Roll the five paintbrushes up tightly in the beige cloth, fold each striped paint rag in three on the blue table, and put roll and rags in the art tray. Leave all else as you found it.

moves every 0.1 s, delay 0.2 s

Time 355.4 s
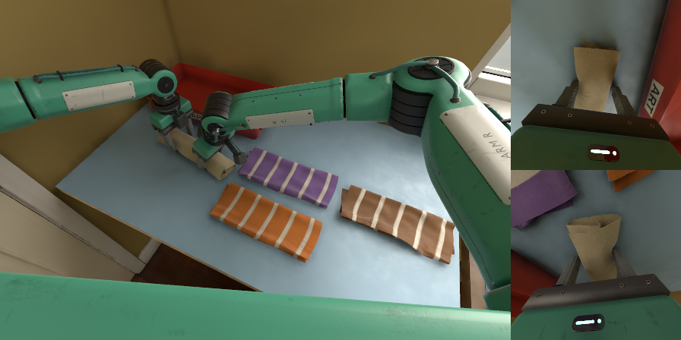C554 R467643358474595519441500419064e567562326 L443643375504600497559500581067e377565313 E504554

R501499499500500500497
L501499499500500500497
R501499499500500501497
L500498499501500500497
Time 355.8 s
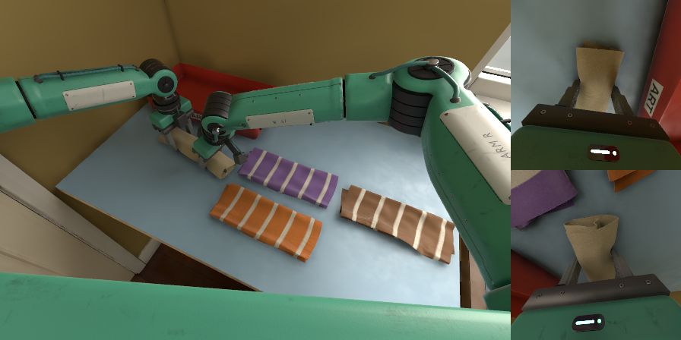C554 R467643358474595519441500419058e567562326 L443643375504600497559500581058e377565313 E504554

R501499499501500500497
L501499499500500500497
R500498499500500500497
L501499499500500500497
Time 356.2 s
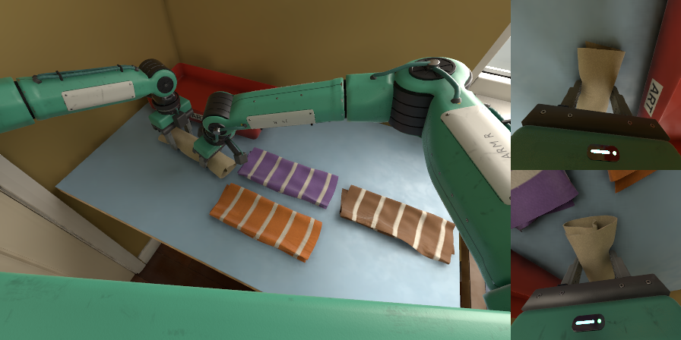C554 R467643358474595519441500419053e567562326 L443642375505600497559499581052e376565313 E504554

R501499499500500500497
L500499499500500500497
R501499499500500500497
L501499499500500500497
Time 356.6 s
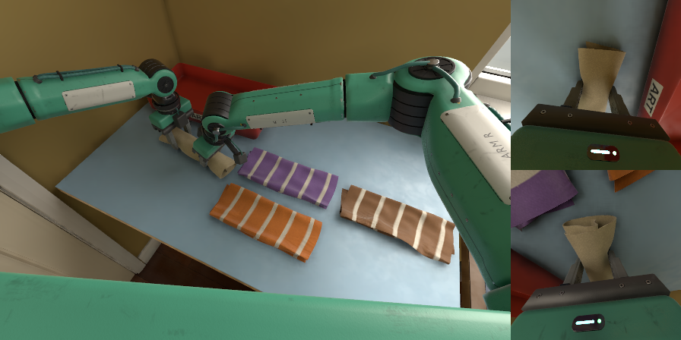C554 R467643358474595519441500419047e567562326 L443642375505600497559500581046e376565313 E504554

R501499499500500500497
L501499499500500501497
R500500499500500500497
L500499499500500500497
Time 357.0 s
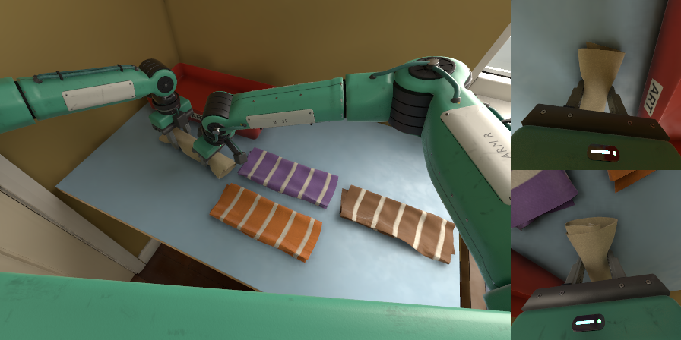C554 R467643358474595519441500419042e567562326 L443642375505600497559500581043e376565313 E504554

R501499499500500500497
hold
hold
R501499499500501500497 L501499499500500500497
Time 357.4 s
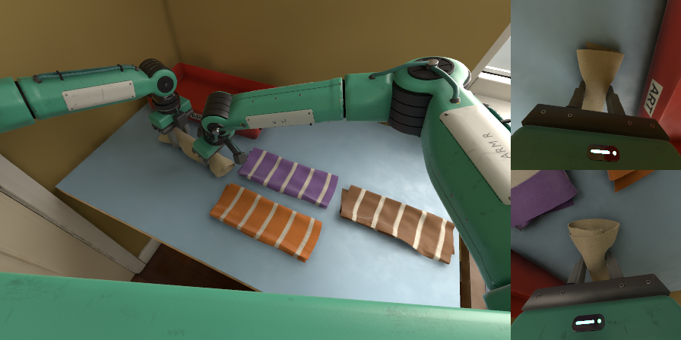C554 R467643358474595519441500419037e567562326 L443642375505600497559500581038e376565313 E504554

R501499500 L501499500
R501498501500500500497 L502498501500500500497
hold
R502498501501500500497 L502498501501500500497
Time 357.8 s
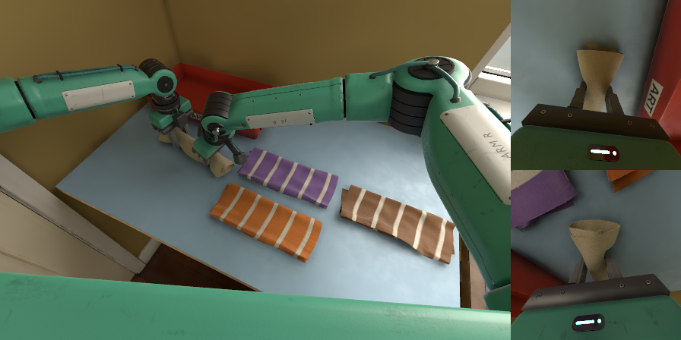C554 R467643358474595519441500420034e567562326 L443642376505600497559500581035e377565313 E504554

R502498501 L502497501
R502497501 L502497500500500500497
R502497501 L502497500
R502497501 L502497500
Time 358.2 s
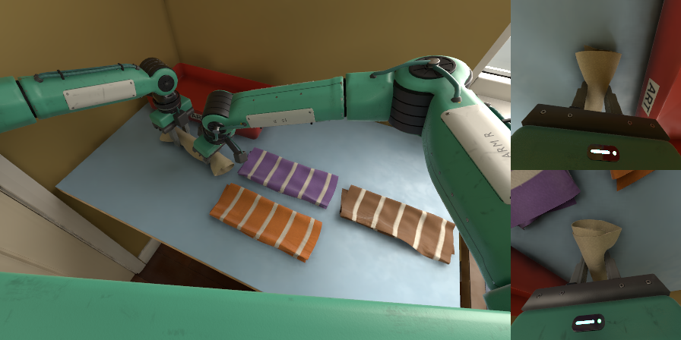C554 R468643359474595520441501419031e567562326 L444642376505600497559499581031e377565314 E504554

R502497501 L502497501
R502497501500500501500
R502497501 L502497500
R502497501 L502497500
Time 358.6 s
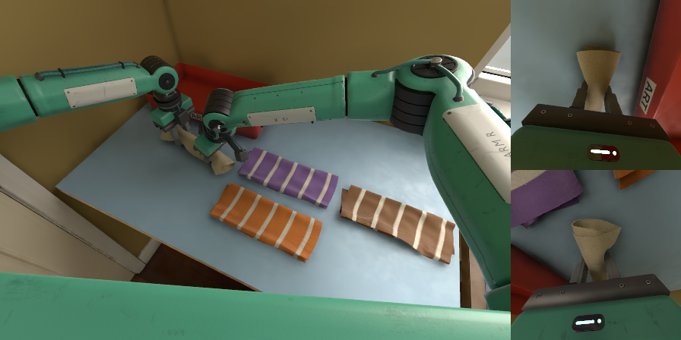C554 R468642360474595519441501419031e568562326 L444641377505600497559500581030e378565314 E504554

R502496501 L502496501
hold
hold
hold
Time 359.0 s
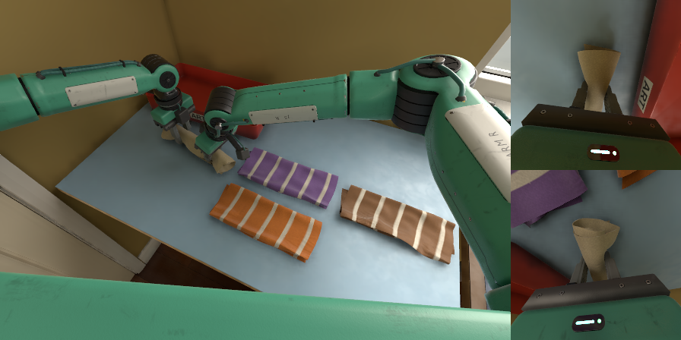C554 R469641360474595519441500419031e569561326 L445640378505600497559500581030e378564315 E504554

hold
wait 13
R501496500 L501496499
R501494500 L501494499500500501500
R501491500500500500500 L501491499
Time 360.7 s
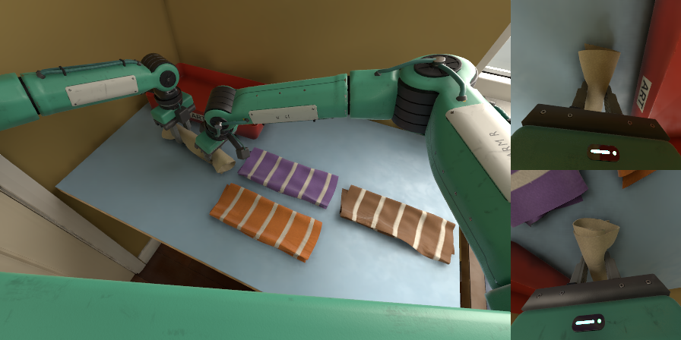C554 R469641360474595519441500419031e569562326 L445640378505600497559500581030e378564315 E504554

R502490500 L501490499
R502488502499499500500 L501488500500499500500
R502487502499498501500 L500487500499498501500
R502485503499498501500 L500485501498498501500e505493504
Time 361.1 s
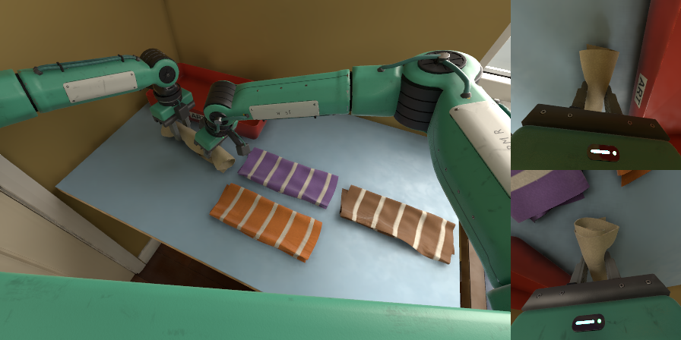C554 R469638361474595519442500419031e569560326 L445637378504600497559500581030e378563315 E504554

R502484503499498501497 L501484502498497501497e506492505
R501483505498496502500 L500483502498496502500e506492505
R502485506497495502497 L499484502498495502497e506494505
R502485507497495502500 L499485503498495502497
